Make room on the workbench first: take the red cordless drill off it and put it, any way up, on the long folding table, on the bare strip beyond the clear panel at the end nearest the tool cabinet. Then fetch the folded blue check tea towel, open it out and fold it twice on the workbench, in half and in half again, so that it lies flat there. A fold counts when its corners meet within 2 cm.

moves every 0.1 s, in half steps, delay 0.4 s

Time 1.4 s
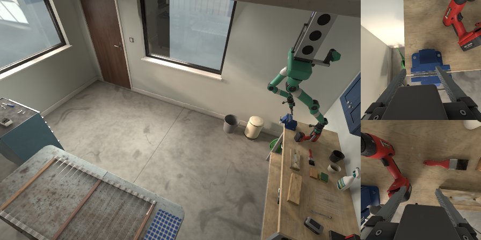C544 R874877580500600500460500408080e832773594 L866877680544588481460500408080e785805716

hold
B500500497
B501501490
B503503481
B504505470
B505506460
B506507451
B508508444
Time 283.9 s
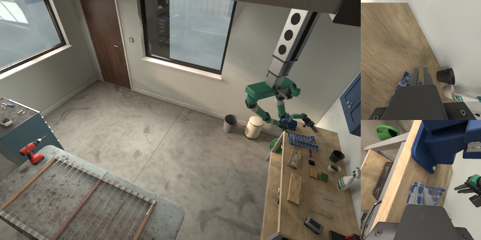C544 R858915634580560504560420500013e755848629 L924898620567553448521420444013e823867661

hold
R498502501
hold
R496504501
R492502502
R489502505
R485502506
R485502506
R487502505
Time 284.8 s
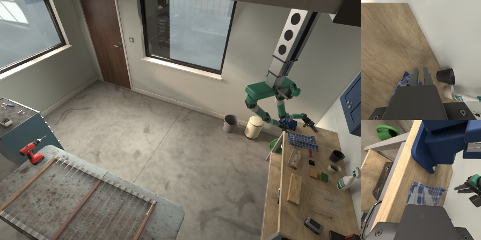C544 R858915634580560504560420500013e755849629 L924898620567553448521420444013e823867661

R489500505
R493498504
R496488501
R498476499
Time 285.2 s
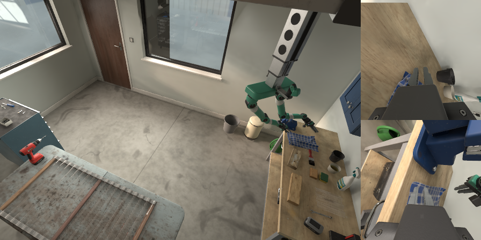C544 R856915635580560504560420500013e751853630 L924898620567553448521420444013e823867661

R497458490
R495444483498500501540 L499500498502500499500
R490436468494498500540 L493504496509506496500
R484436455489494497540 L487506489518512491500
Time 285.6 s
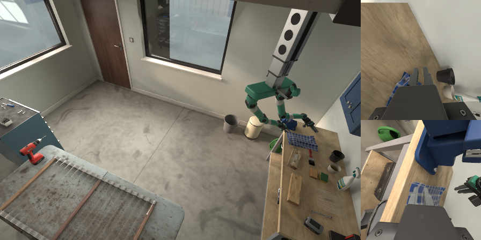C544 R855915636580560504560420500014e749855630 L924898620567553448521420444013e823867661

R481446443482492494540 L479512485527518485500
R482456437479492491528 L476512479532522481500
R483462434477492491500 L474514480536524480500
R483466436477492491500 L472514478536526480500
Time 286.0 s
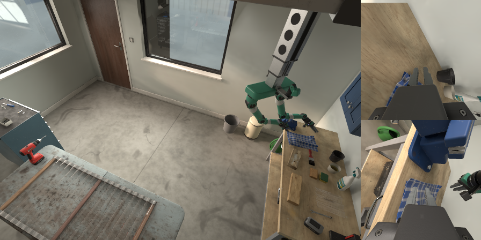C544 R854906632580560504560420502035e743859628 L924898620567554449519421442013e822867661

R483468434475492492500 L472514480536526480500
R483468436475490492500 L474514478536526480500
R482468437475490492500 L474514478538524480500
R483468434475492492500 L474514478538524480500
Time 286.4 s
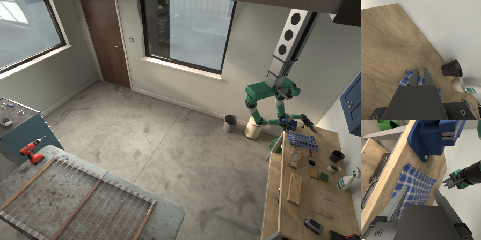C544 R851899624582557501557419512070e739862625 L920900617566556450506430429013e820868660

R483466434475492492500 L474514480538524480500
R482468437475492492500 L472516480537526482500
R483468440477490491500 L474518480537526482500
R484470444478490493500 L476522479535524485500
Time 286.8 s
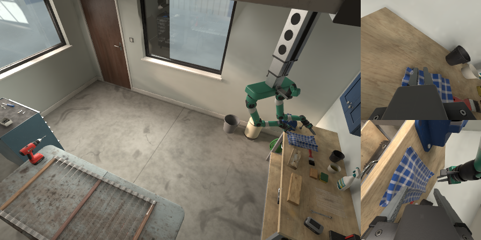C544 R848894613584554498552419526070e736864622 L916902614566559453488446416013e817869659

R483472451478490495500 L476530479536524489500
R484474455479490499500 L478536481535522491500
R484476461480490501500 L479540483533520493500
R486478462480490501500 L483540484532520496500
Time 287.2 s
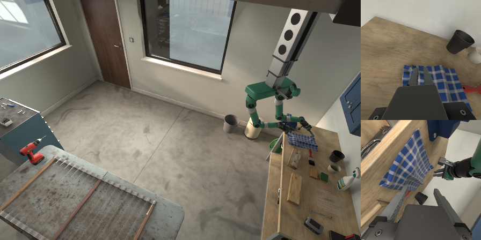C544 R845888601587549495546422542070e732866618 L911905610566561457468470410013e813870657

R489482472484492500500 L493538489527516499500
R493488479490494501500 L507536494521512503500
L521528503514506505500
L531518508
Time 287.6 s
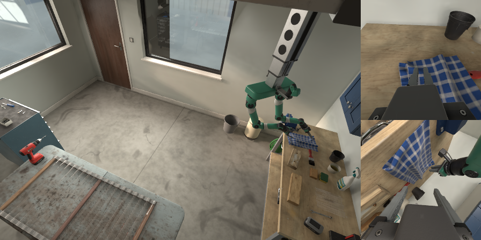C544 R842883594588547495543427553070e731866616 L908910607564566461456490411013e812870655

R499500498498500501500 L536510513
L539504515
L540500512
L540500512
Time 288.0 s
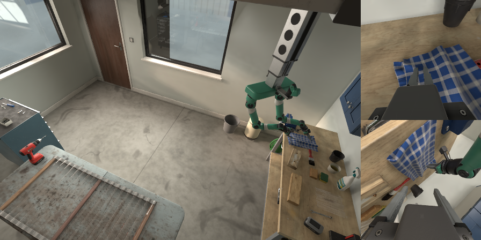C544 R841881591588547495541430559070e731866615 L909916606561571465450500413013e817869653

L541500514
L539500515
L539500515
L538500513
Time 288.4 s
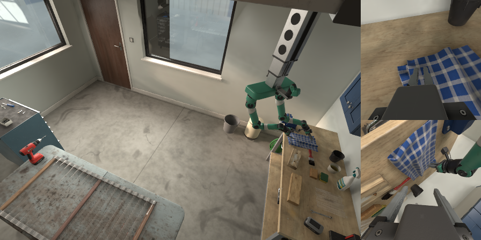C544 R841881591588547494541431559070e731866615 L914917608561572465450500413013e821867653

L538500513
L539500515
L539498515
L538494513
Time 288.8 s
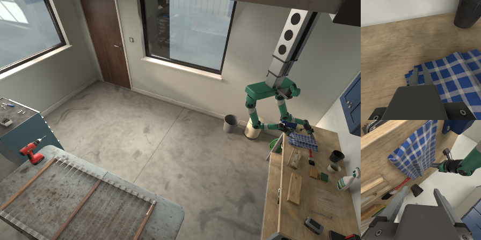C544 R841881591588547494541431559070e731866615 L922917610560572465450500413013e828863652

L534480510
L525462508499500498533
L501446504496502493500
L478434502493504487500
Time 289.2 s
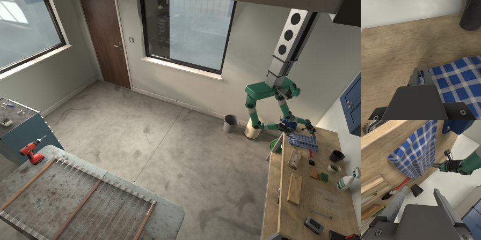C544 R841881591588547494541431559070e731866615 L927917612561572465450500413013e833860652

L461438500490506484500
L456446499490506484500
L469464500
hold
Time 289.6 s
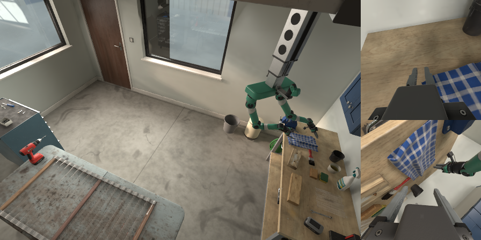C544 R841881591588547494541431559070e731866615 L932912614561571465450500413026e836857652

L496494499
hold
hold
hold
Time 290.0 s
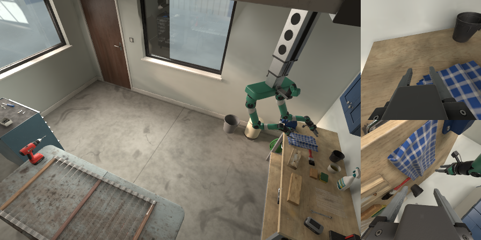C544 R841881591588547494541431559070e731866615 L925903614566563459448500415046e826865656

L493502479500500500466
L483502459502500501500
L471506429503500503500
L464506408503500505500
L458508395504500507500
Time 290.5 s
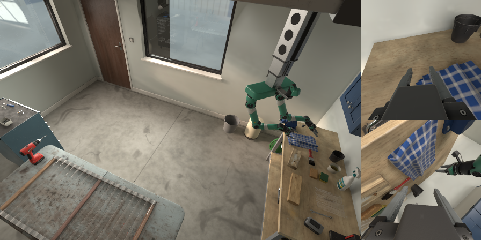C544 R841881591588547494541431559070e731866615 L925902613566563459447500415046e826865655

L456508387504500507500
L454510386504500507500
L455510390504500507500
L460516401504500507500
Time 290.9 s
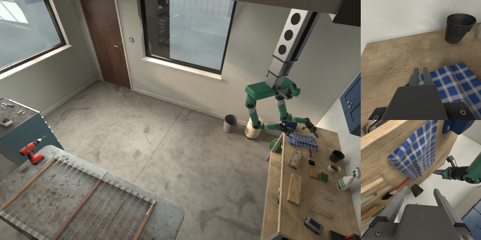C544 R841881591588547494541431559070e731866615 L921903602565565460448500415012e825865652

L468524415504500507500
L475534434503500505500
L481540449503500505500
L488538468
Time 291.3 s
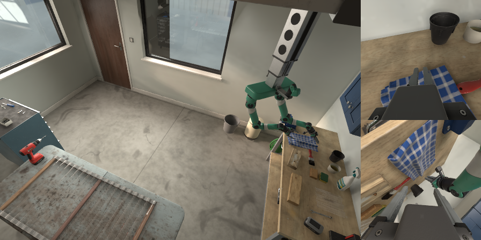C544 R841881591588547494541431559070e731866615 L913905584562568462448500415012e824862643

L493536481
L496534493
L500532500
L505522511
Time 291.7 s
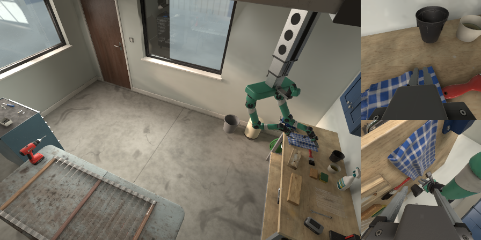C544 R841881591588547494541431559070e731866615 L909910573560571464448500415012e826859635

L510512522
L513504534
L514502538
L514500538
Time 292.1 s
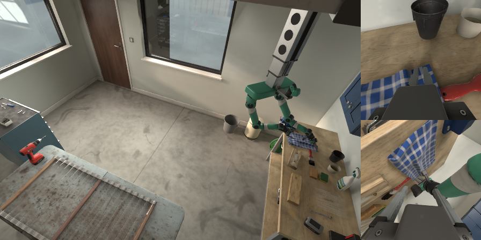C544 R841881591588547494541431559070e731866615 L909916572560572464448500415012e827857633

L514500538
L514500538
L514500538
L514500538
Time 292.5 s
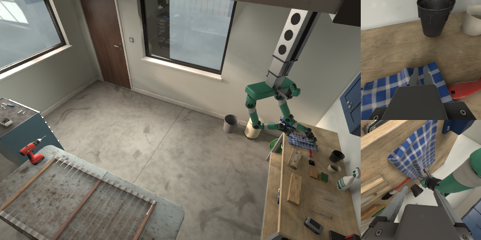C544 R841881591588547494541431559070e731866615 L911917577560572464448500415012e827858635

L514500538
L514500538
L514500538
L512500538
